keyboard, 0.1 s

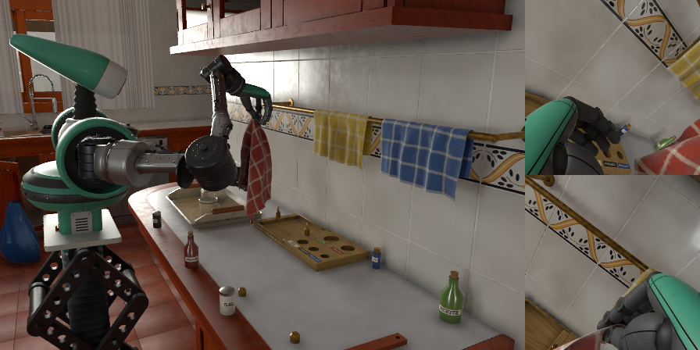R -13 147 1315, 19 94 27, 77 -32 56, 0, tips 14 49 123, 23 53 126, 4 52 126, -12 47 121, -28 49 109. L -79 370 1457, 43 17 -89, -90 0 -43, 36, tips 15 -21 124, 21 -72 125, 4 -72 125, -13 -73 122, -28 -75 109. Base. Camera 591, 0 23 97, 100 1 0

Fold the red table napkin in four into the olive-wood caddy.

R> a1 f2 s1 e3 j1 L> f1 s1 l1
